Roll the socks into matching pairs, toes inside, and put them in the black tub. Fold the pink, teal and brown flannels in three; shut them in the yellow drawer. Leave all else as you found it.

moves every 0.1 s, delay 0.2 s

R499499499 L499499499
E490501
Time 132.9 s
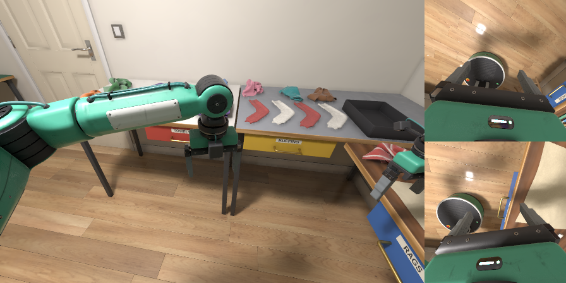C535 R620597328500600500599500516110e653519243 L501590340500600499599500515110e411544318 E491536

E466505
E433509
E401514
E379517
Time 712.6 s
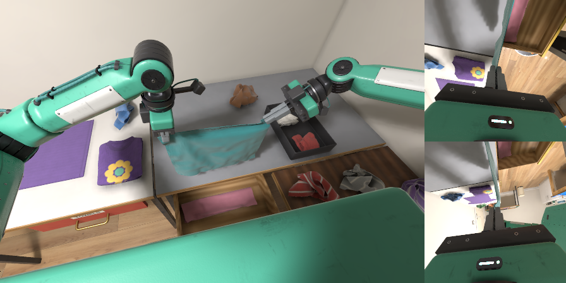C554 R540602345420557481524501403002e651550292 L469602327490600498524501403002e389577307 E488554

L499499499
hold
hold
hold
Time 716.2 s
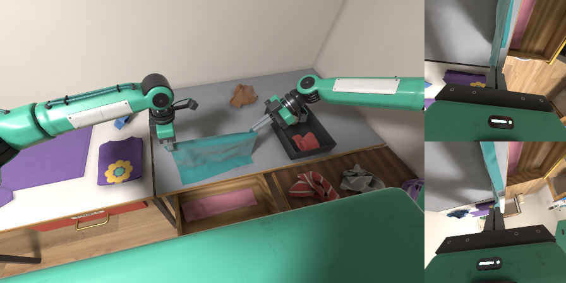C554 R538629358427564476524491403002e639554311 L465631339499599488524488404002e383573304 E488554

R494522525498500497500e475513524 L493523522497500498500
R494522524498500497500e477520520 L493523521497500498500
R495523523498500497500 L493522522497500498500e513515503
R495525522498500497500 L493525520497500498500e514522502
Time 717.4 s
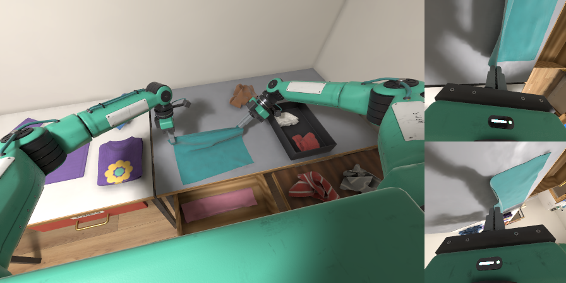C554 R531658386435569469524479405002e611575333 L459659366509596475522474406002e397588307 E488554

R497513513 L496513511498500499500
R498511512499500498500 L496511510498500499500
R498509511 L496510509499500499500
R498508509 L496510507499500499500
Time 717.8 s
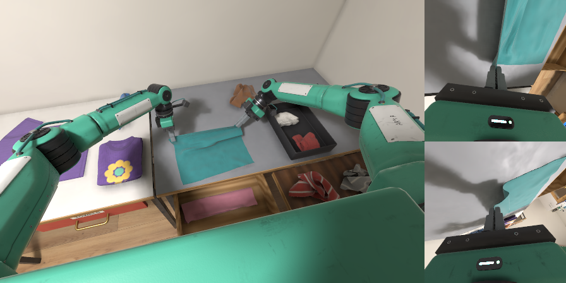C554 R530664392436570467523477406002e601581336 L458665372511596473522471407002e404591309 E488554

R499508507500500499500e478515504 L496509506
R499506505499500499500e479515502 L497507504499500500500
R500503503 L497504501
hold
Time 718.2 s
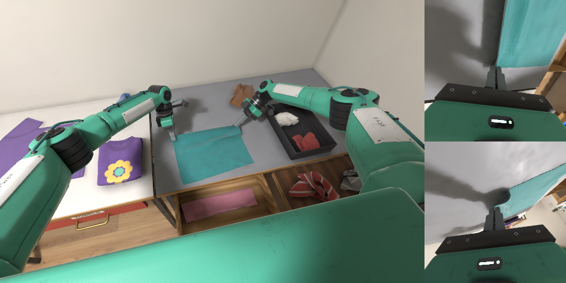C554 R529669396437570466523475406002e594586338 L457670376513595471522468408002e411592311 E488554

hold
hold
R501498499500500499512 L498499498499500500512
hold
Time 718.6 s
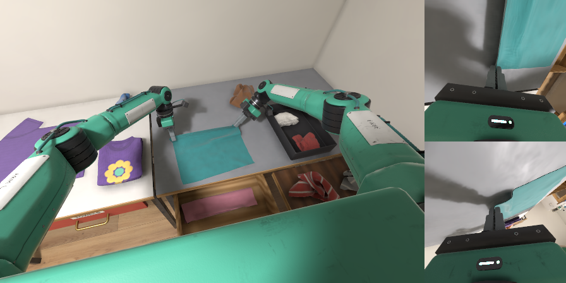C554 R528671397437570466523474406002e591588338 L456671377513595470522468408002e412593311 E488554

L500499498500500500500
hold
R499498498501500500500 L499499498
R499498501502500500500 L499498501502500500500
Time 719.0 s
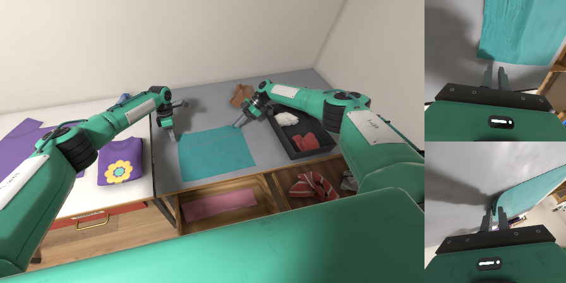C554 R529671398438570466523474406014e591588338 L456671377513594470522468408014e413592311 E488554

R499497504504500500503 L498497504503500501503
R499495507505499499500 L498495507504500501500
R500493509505499499500 L497495508504500501503
R499492508504500499500 L497494507504500501500
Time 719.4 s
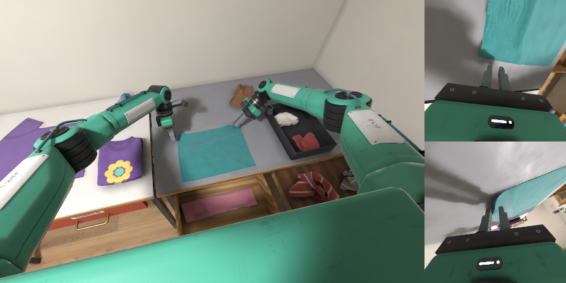C554 R529670399438571468523477405017e592587338 L456671378512595472522470407015e412592311 E488554

R499492505505499499504 L498492505504500501500
R500489501508496500500 L500488501505500502500
R500485497511492500500 L501484497507500503505
R500480494513490499500 L503480494507500504500e484489499
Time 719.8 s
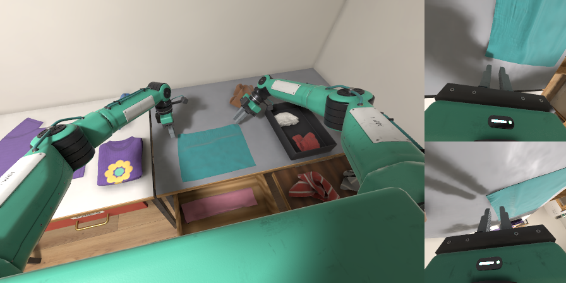C554 R529667403440575472525485404021e592585339 L455668382510597478523476406018e411591312 E488554

R501479493513490499505 L504479492507501504503e484486499
R502481493513490499500 L505482492507501504500e488490499
R501485493512489499500 L504487492507500504500
R500489493512487500500 L504492493
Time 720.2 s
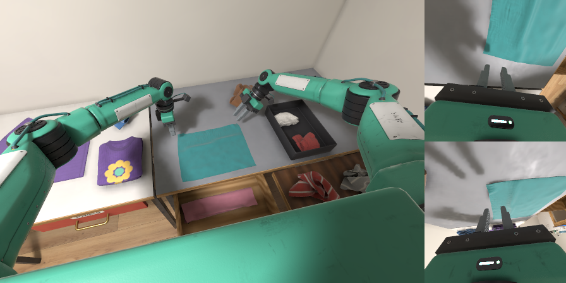C554 R529660401444580479538502408026e601579337 L457660380504599489523488403026e403586311 E488554

R500493493511485500500 L503497493
R501495493511484499500e501494501 L503499493500500500500
R501495492511484499500e501492502 L503499492501500500500
R501495491511484499500e502494501 L503499492
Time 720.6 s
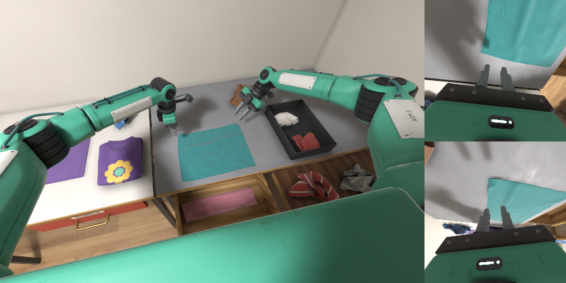C554 R530656399448583482556517419026e606575336 L459658377502600494524493403026e400584310 E488554

R501496490510483499500e502498499 L502499492
R501496491510483499500 L502499493
R500497491511484499500 L503500493
R500497490511484499500 L503500493501500500500
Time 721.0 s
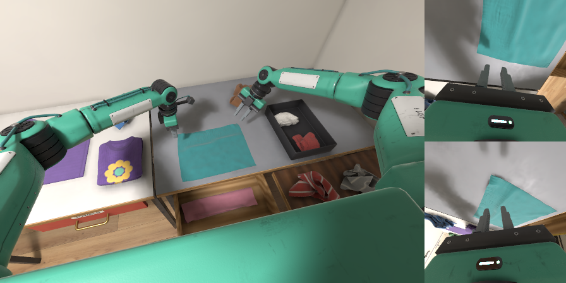C554 R530654395454587483574528439026e609571335 L460658374501600494524494403026e398585309 E488554

R501497489511484499503 L503499492
R501497490511484499500 L502499492
R500498490510484499500 L503499492
R500498490510484499500e503496499 L503500492
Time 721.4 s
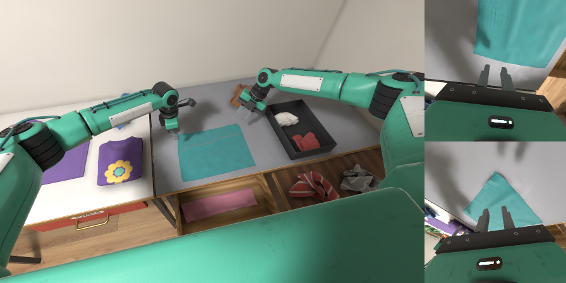C554 R531654392458590487585534460029e612570333 L461658372501600495524495403026e397585308 E488554

R501499490510483499500e503496499 L503500492501500500500
R501499491509482499500e502497499 L503499492
R501499490507482498500 L502499492
R500499489507482498500 L502500492
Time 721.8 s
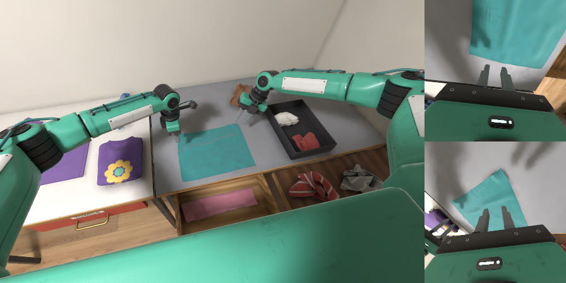C554 R531653388462592491593537492029e615568332 L463658369501600496524496403026e396586308 E488554

R501500489507482498500 L502501492
R501501489506482497500 L503500492501500500500
R501501490506482497500 L503500492
R500501489506482497500 L502500492
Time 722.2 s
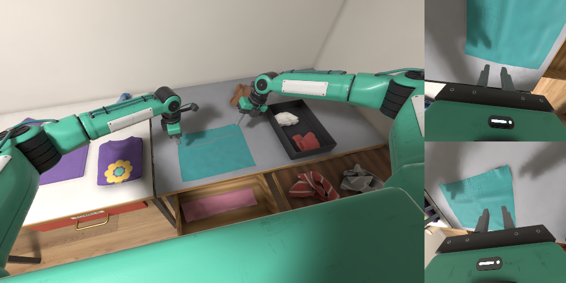C554 R532653384467594491592535518029e616567331 L464658366501600496524496403026e395586307 E488554

R500501489506482497500 L502500491
R500501489507481498500e499497501 L503500491
R501501490507482498500e499496501 L503501492501500501500
R501501490506482497500 L503501492
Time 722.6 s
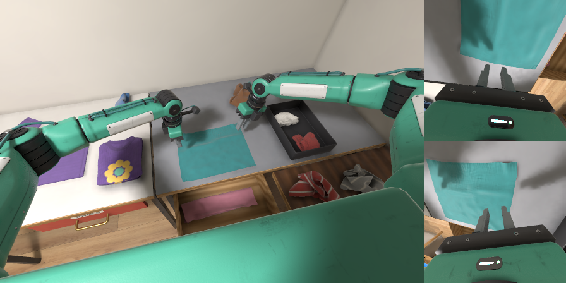C554 R532654380474596492583527548029e616567331 L466659363501600497524497403026e394587306 E488554

R500502490506482497500 L503501491
R500503491506481498500 L502501491
R501502491506482498500 L502501491
R501502491505482497500 L502501491501500500500
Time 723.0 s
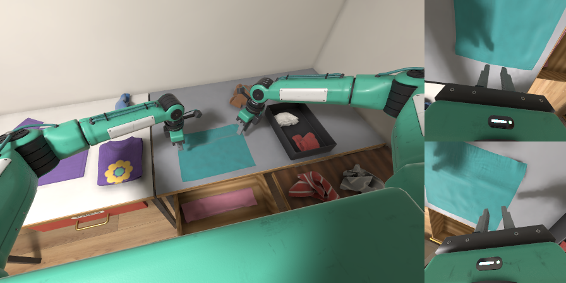C554 R533656376478597494570520569029e616566331 L467660360500600498524498403026e394588306 E488554

R500502492504481496500 L502501491
R500503493503480496500e492497506 L502502491
R500503493503481496500 L502502492e499500500
R500503493503481496500 L502502491
